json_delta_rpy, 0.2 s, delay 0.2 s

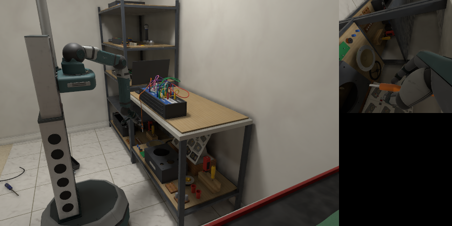R 509 270 607, 58 -19 -80, 32 95 1, 12, tips 15 28 124, 15 65 126, 6 44 74. Base. Camera -4 -1337 1339, 40 85 -35, 90 -43 0

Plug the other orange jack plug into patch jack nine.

{"arm": {"position": {"x": -1.2, "y": -0.7, "z": 1.4}, "grip": 0.13}}
